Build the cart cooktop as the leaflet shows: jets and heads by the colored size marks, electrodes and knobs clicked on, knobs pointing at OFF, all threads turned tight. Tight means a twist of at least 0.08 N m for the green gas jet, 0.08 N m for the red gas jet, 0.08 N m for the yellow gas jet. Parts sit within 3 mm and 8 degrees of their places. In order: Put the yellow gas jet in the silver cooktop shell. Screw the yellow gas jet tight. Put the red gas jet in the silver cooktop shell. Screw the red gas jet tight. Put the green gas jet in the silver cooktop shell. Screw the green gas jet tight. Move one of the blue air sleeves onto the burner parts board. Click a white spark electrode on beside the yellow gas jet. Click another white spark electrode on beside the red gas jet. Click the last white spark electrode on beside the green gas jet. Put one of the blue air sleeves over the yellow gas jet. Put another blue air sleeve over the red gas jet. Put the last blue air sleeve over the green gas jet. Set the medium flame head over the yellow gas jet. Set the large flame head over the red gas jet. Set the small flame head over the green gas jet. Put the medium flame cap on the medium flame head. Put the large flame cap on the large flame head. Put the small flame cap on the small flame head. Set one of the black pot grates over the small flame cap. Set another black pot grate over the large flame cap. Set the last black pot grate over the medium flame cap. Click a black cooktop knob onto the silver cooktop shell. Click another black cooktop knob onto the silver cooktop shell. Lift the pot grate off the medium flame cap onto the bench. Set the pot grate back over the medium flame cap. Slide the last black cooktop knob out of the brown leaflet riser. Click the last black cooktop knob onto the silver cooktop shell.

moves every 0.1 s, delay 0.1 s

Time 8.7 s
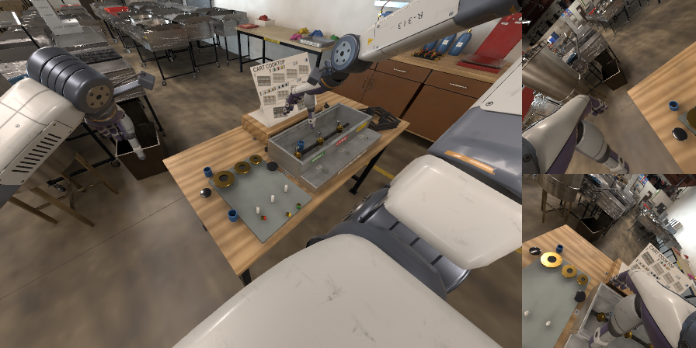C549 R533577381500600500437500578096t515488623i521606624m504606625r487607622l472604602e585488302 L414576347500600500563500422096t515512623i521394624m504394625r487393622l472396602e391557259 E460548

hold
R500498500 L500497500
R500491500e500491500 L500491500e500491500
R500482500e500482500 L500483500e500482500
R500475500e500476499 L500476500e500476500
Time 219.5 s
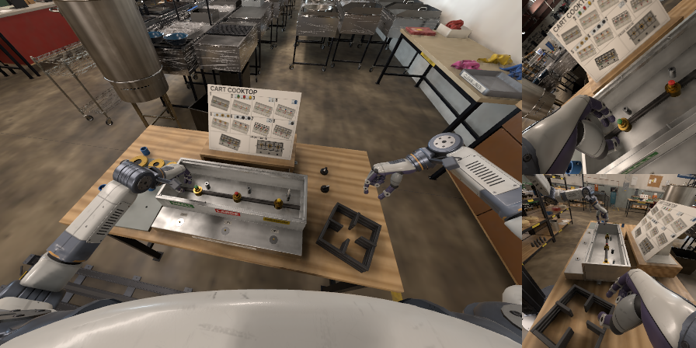C552 R598628328476587456412500548018t515524624i515570625m506543574r490540566l479539559e632578260 L423643349501600503478503403027t515474624i524432626m507433626r490460566l478461559e380608251 E500552

L445501498499481501500
L444500498499481500500
L444500498499481500500
L444499498500481501500
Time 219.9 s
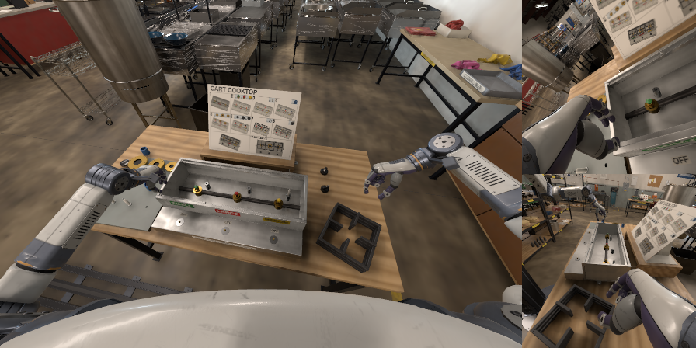C552 R598628328476587456412500548018t515524624i515570625m506543574r490540566l479539559e632578260 L402643348500600502502502400027t515474624i524432626m507433626r490460566l478461559e376604244 E500552

L444500497500482501500
L444500497499482501500
L445501498499481501500
L450508499499482501500
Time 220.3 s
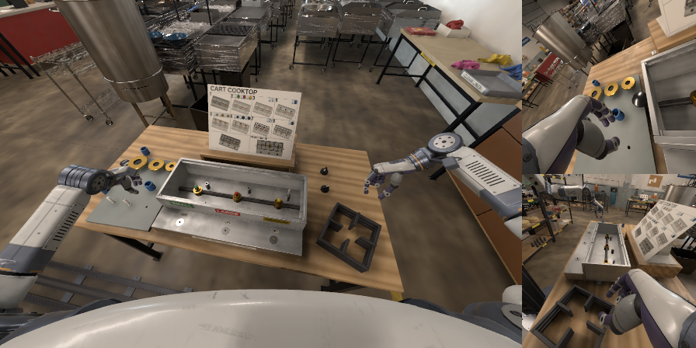C552 R598628328476587456412500548018t515524624i515570625m506543574r490540566l479539559e632578260 L376642348500600501531501405027t515474624i524432626m507433626r490460566l478461559e374601242 E500552

L455518498499484500500
L466531498500489500500
L477538499500493501500
L487536500500496501500
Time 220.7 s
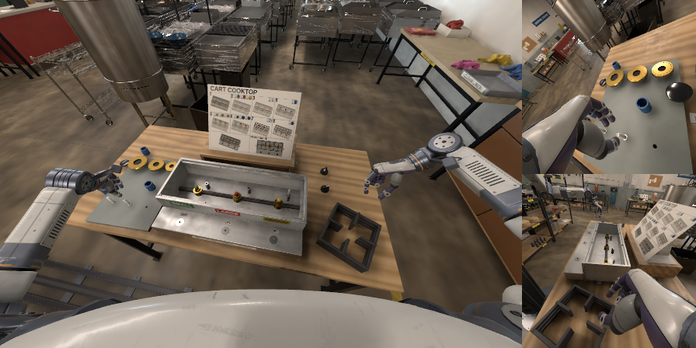C552 R598628328476587456412500547018t515524624i515570625m506543574r490540566l479539559e632578260 L357649347500600500551500414027t515474624i524432626m507433626r490460566l478461559e375603243 E500552

L492526500500497501500
L496515500
L499505500
hold
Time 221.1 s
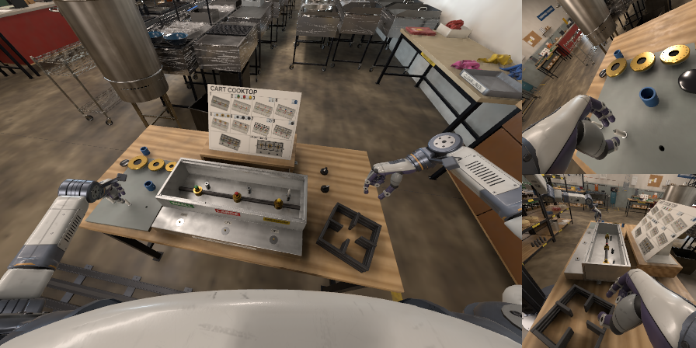C552 R598628328476587456412500547018t515524624i515570625m506543574r490540566l479539559e632578260 L353661347499600499555500417027t515474624i524432626m507433626r490460566l478461559e379606245 E500552

hold
L500509499501500499500
L500519499t500495500i500506500m500506500
L500523499
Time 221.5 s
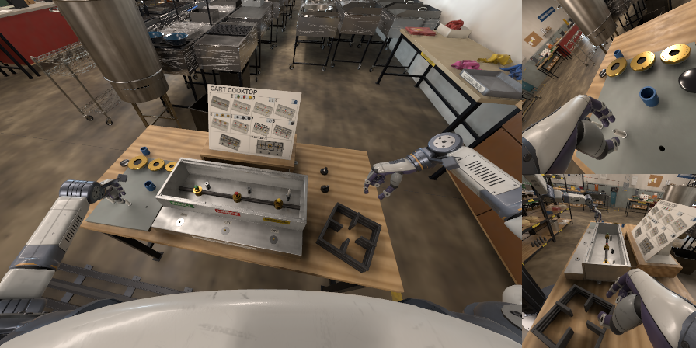C552 R598628328476587456412500547018t515524624i515570625m506543574r490540566l479539559e632578260 L353662347500600500555500417027t515474624i524432626m507433626r490460566l478461559e379607245 E500552

L499520500t500495500i500506500m500506500
L500513500t500496500i500506500m500506500
Lt500496500i500506500m500506500
Lt500496500i500506500m500506500
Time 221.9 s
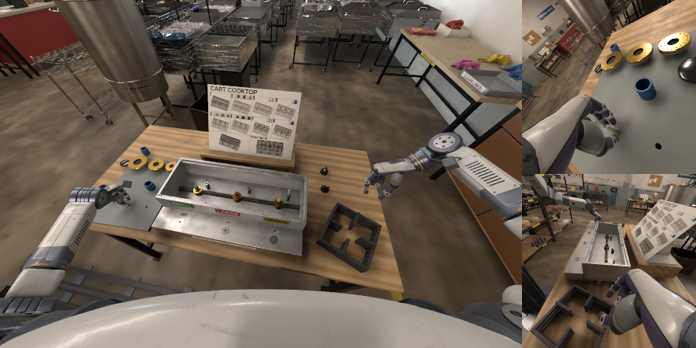C552 R598628328476587456412500547018t515524624i515570625m506543574r490540566l479539559e632578260 L353670347500600500555500417014t515468624i524439626m507440626r490460566l478461559e382610245 E500552

Lt500496500i500506499m500506499
Lt500495500i500506500m500506499
Lt500496498i499502499m500503498
Lt501489496i498504498m499505497r500500497l501500498
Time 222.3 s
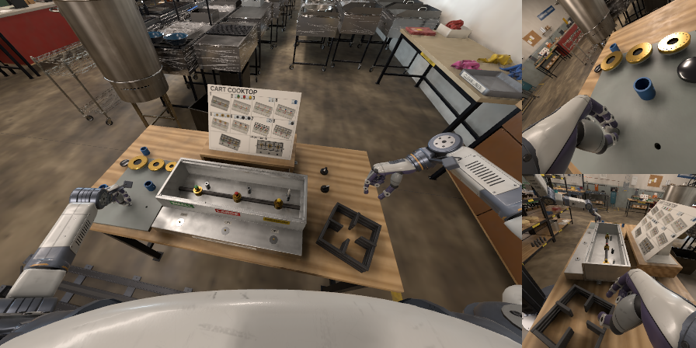C552 R598628328476587456412500547018t515524624i515570625m506543574r490540566l479539559e632578260 L353670347500600500555500417005t515466625i525446626m507445626r490460566l478461559e382610246 E500552

Lt502483493i498506496m499507495
Lt502483494i498507497m499508496r500500497l501500497
Lt501486496m499507497r500500497
L500498500t500490497i498506498m499506497r500500497l501500497
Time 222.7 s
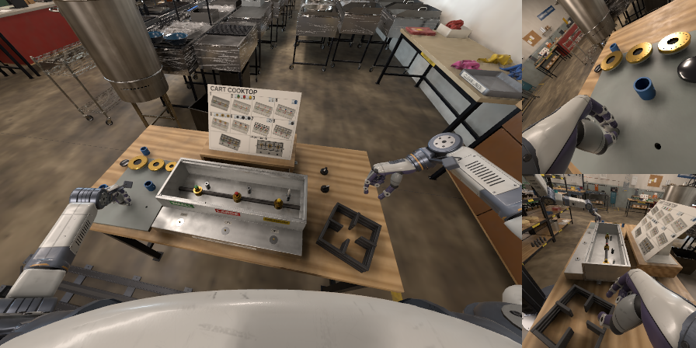C552 R598628328476587456412500547018t515524624i515570625m506543574r490540566l479539559e632578260 L353670347500600500555500417003t516463624i524446625m506446625r490460564l479461557e382610245 E500552

L500490500r500500497
L500479500r500500497l500500498
L506467501m500505498l500500498
L514459502r500499497l500500498
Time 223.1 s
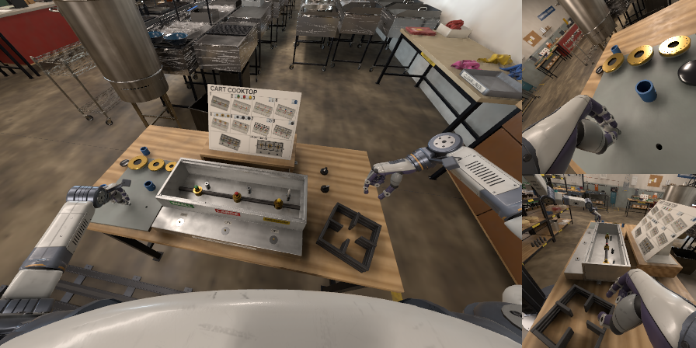C552 R598628328476587456412500547018t515524624i515570625m506543574r490540566l479539559e632578260 L353666347500600500555500417003t515463624i524445625m505446625r490460560l479461554e380608245 E500552

L523457503t501489497l500499498
L531457504t501487496i499508497m500507497
L537460505t501486495m500508496r499499499
L540464505t501485494i498509496l500499499
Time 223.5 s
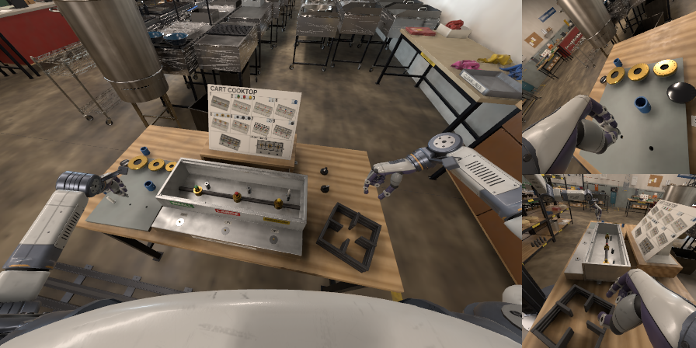C552 R598628328476587456412500547018t515524624i515570625m506543574r490540566l479539559e632578260 L362649348500600501555501417003t515463624i524445625m506446625r491459557l479460552e378606244 E500552

L545472505i497508497r499499499
L549479506r500499499l500499499
L552488507
L554494508
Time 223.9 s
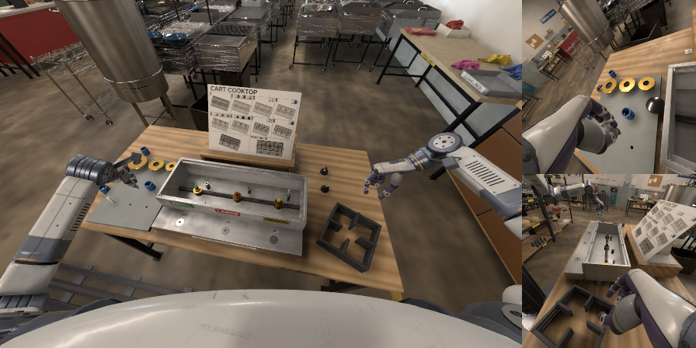C552 R598628328477587456412500547018t515524624i515570625m506543574r490540566l479539559e632578260 L380637350500600501555501417002t515463624i524445625m506446625r490458556l478459551e379607248 E500552

L554498508
L555500507e520513522
L555500507
L555500507
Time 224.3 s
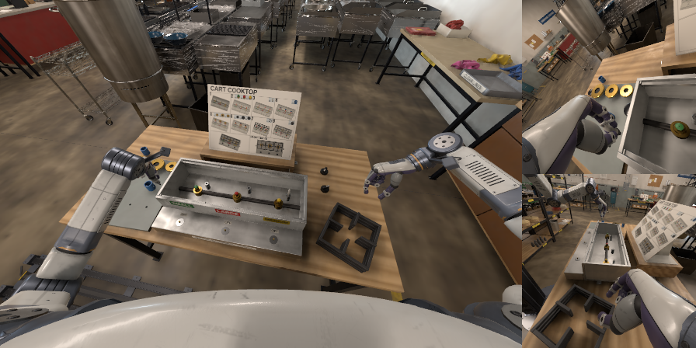C552 R598628328477587456412500547018t515524624i515570625m506543574r490540566l479539559e632578260 L399635352500600500555501417002t515463623i523445625m506446625r490458556l478459551e387613257 E500552

L555500507
L555500507
L555500507
L554500507
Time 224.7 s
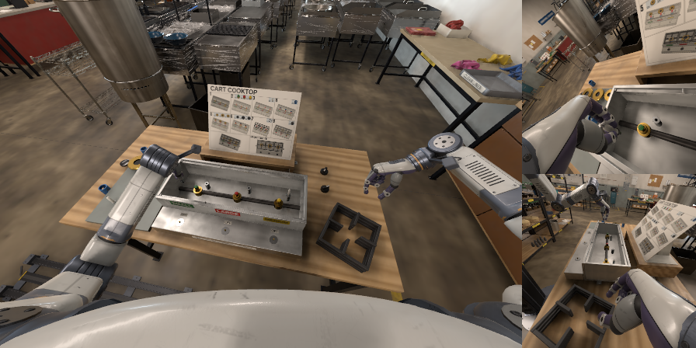C552 R598628328477587456412500547018t515524624i515570625m506543574r490540566l479539559e632578260 L422635354500600500555500417002t515463623i523445625m506446625r490458556l478459551e399618267 E500552

L554500507e533506524
L555500507e534504523
L555500507e537503522
L555500507e539502520
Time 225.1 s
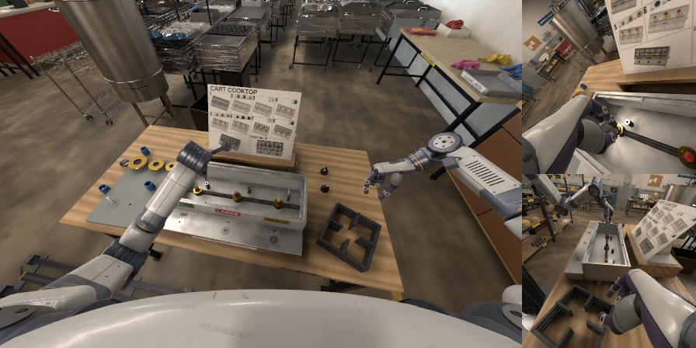C552 R598628328477587456412500547018t515524624i515570625m506543574r490540566l479539559e632578260 L444635357500600500555500417002t515463623i523445625m506446625r490458556l478459551e414621277 E500552

L554503507e539501518
L552508506t500486495i498510496r500499500e538500514
L549519506e535501508
L544528506
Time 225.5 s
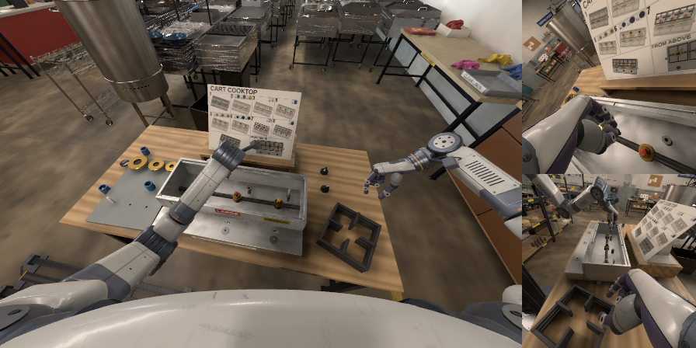C552 R598628328477587456412500547018t515524624i515570625m506543574r490540566l479539559e632578260 L467636359500600500555500417002t515463623i523445625m506446625r490458556l478459551e430621284 E500552

L536534504
L529534503
L518530502
L508523501
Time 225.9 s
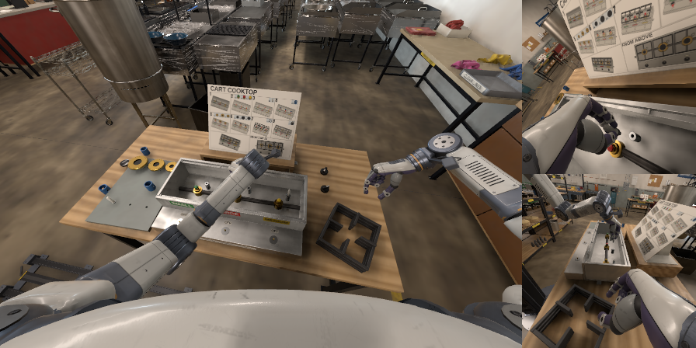C552 R598628328477587456412500547018t515524624i515570625m506543574r490540566l479539559e632578260 L484648361500600500555500417002t514463624i524446625m506446625r490457556l478459551e441623284 E500552

L502513500
hold
hold
hold
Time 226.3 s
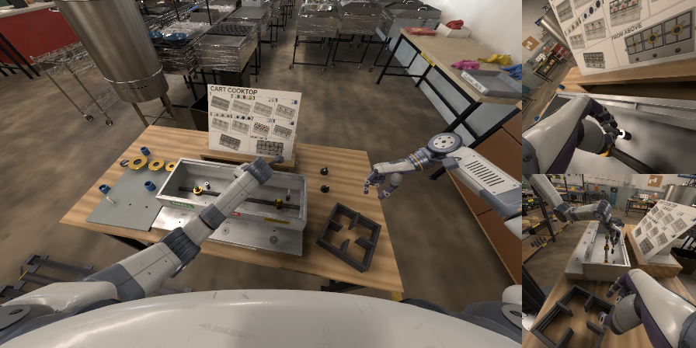C552 R598628328476587456412500547018t515524624i515570625m506543574r490540566l479539559e632578260 L488656361500600500555500417002t514463624i524446625m506446625r490457556l478459551e443624282 E500552

L499501500501500501500
L498502500503500503500
L498503500503500504500
L499505500
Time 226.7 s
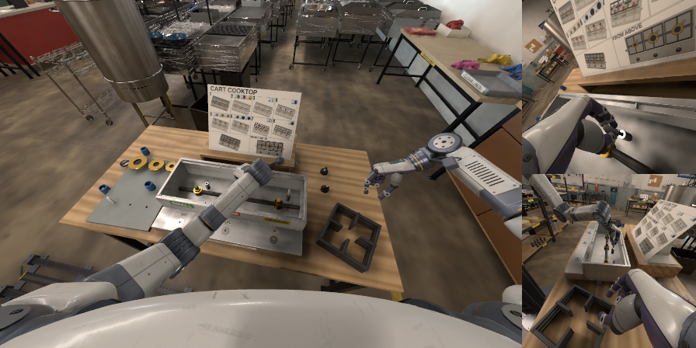C552 R598628328476587456412500547018t515524624i515570625m506543574r490540566l479539559e632578260 L487656362497600503555504417002t514463624i524446625m506446625r490457556l478459551e443624282 E500552

L500506500
L500506500
L500506501
L500506500
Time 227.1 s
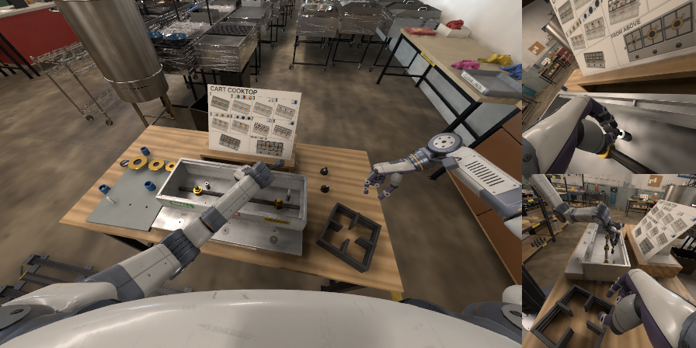C552 R598628328476587456412500547018t515524624i515570625m506543574r490540566l479539559e632578260 L487658362496600503555505417002t514463624i524446625m506446625r490457556l478459551e443624281 E500552

L500506500
L500506500
L500506500
L500506500t501488496i498508497m500507497
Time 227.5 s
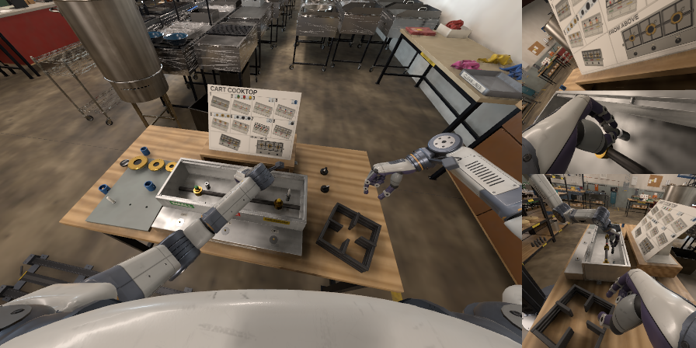C552 R598628328476587456412500547018t515524624i515570625m506543574r490540566l479539559e632578260 L487661362496600503555505417002t514463624i524446625m506446625r490457556l478459551e443624281 E500552

Lt500491497i499506497m500505497
L500500500
Lt501489496i498507497m500506497
Li498506498
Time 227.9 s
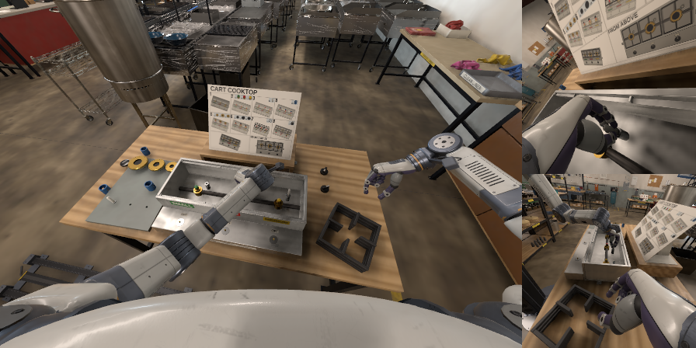C552 R598628328476587456412500547018t515524624i515570625m506543574r490540566l479539559e632578261 L487662362496600504555505417002t514463624i524446625m506446625r490457556l478459551e443625281 E500552

hold
hold
hold
Lm499507497
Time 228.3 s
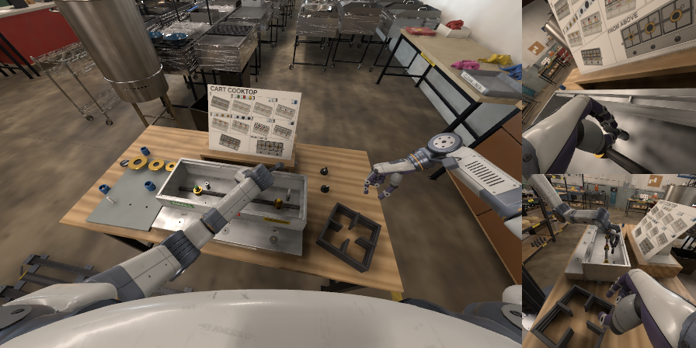C552 R598628328476587456412500547018t515524624i515570625m506543574r490540566l479539559e632578260 L487662362496600503555505417003t514463623i524446625m507446625r490457556l478459551e443625281 E500552

L499501500t502483494i498510496m499510495
Lt502482493
L499503500
L500505500
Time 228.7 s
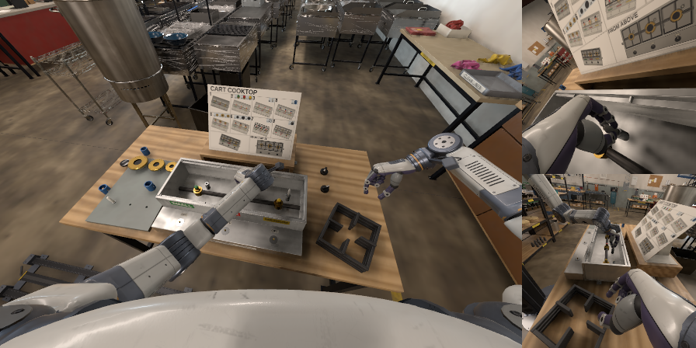C552 R598628328476587456412500547018t515524624i515570625m506543574r490540566l479539559e632578260 L487662362496600504555505417002t514463623i525447625m507446625r490457556l478459551e443625281 E500552

L500506500t503480493i497510496m499511495
L500509500t503478491i496511495m499512494
L500511500
L500513500
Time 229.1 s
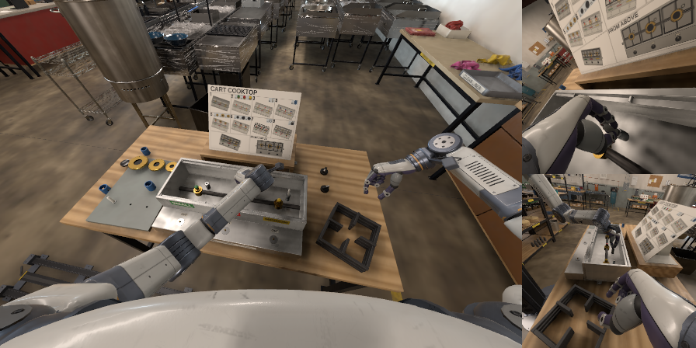C552 R598628328476587456412500547018t515524624i515570625m506543574r490540566l479539559e632578261 L487662362496600504555506417001t514463623i524447625m507446625r490457556l478459551e443625281 E500552

hold
L500501502500500500500
L500501501
hold
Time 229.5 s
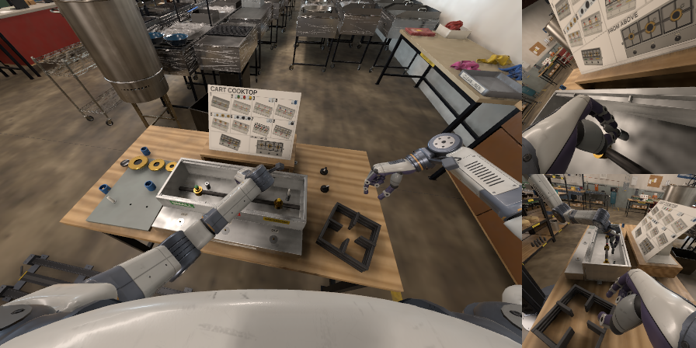C552 R598628328476587456412500547018t515524624i515570625m506543574r490540566l479539559e632578261 L487662362496600504555506417002t514463624i524447625m507446625r490457556l478459551e444625281 E500552

Lt503476490
hold
hold
L500502500499500500500t503480492i498510496m498510494
L500501500t501491498i499504499m499504498
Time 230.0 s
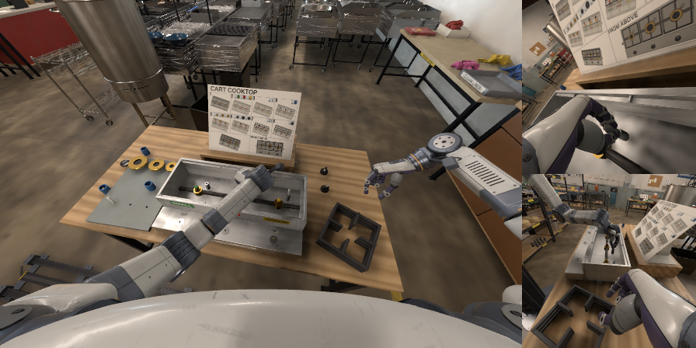C552 R598628328476587456412500547018t515524624i515570625m506543574r490540566l479539559e632578261 L487662362496600505555506417002t514463624i524447625m507446625r490457556l478459551e444625281 E500552

Lt500501500i500499500m500499500
Lt500503500i500497500m501497500
Lt500505500i500495500m501495500
Lt501511500i500487500m501486500r500501502l500500502
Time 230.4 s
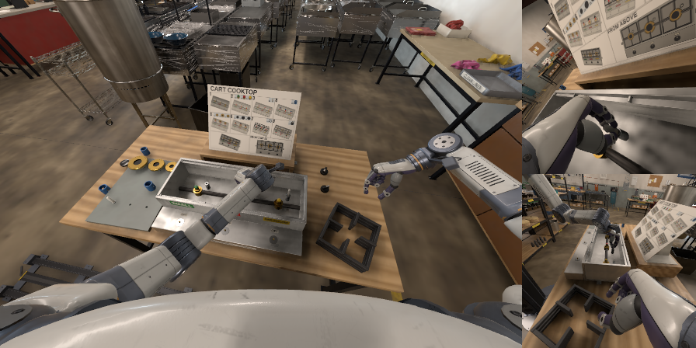C552 R598628328476587456412500547018t515524624i515570625m506543574r490540566l479539559e632578260 L487662362496600504555506417005t514465624i524445625m507445625r490457556l478459551e444625281 E500552

Li500486500m500486500r500502506l500501503
Lt501505500i500491500m499492500r500501505l501502506
L500500500i500498500r500501503l500501503
Lr500500502
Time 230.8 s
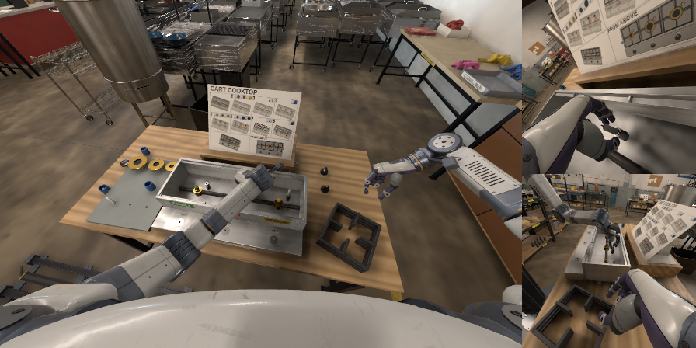C552 R598628328476587456412500547018t515524624i515570625m506543574r490540566l479539559e632578260 L487662362496600504555505417029t515475624i524431625m507431625r490459561l478460554e444625280 E500552

L500498500m500501500r500500502l500500502
L499490500r500500503
L496479500
L485469499r500500502l500500502
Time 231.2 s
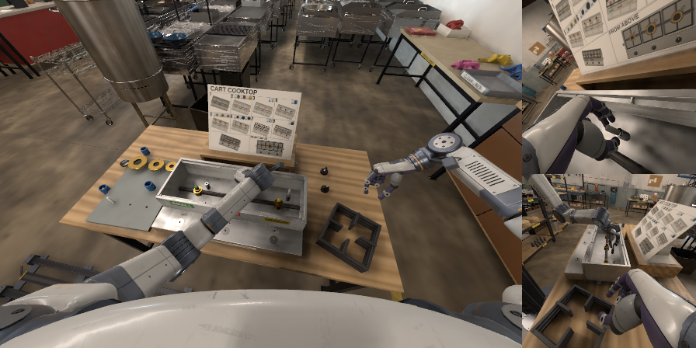C552 R598628328476587456412500547018t515524624i515570625m506543574r490540566l479539559e632578260 L487661362496600504555505417027t515474624i524433625m506432625r490459563l478460557e444625280 E500552

L474464498500501500500
L462466497500502499500r500501501
L454471496499502499500r500501501e462497497
L448483495499502500500l501501501e457497492
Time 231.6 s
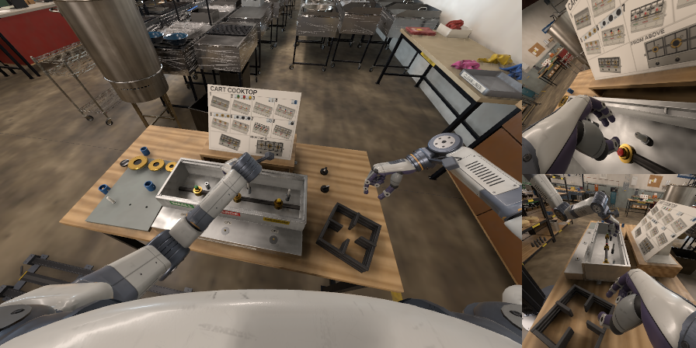C552 R598628328476587456412500547018t515524624i515570625m506543574r490540566l479539559e632578260 L475646361497600504554505416027t515474624i524433625m506432625r490460565l478460559e436624281 E500552

L445493495499503500500
L443500495499503500500
L443500495500503500500
L443500495500503500500
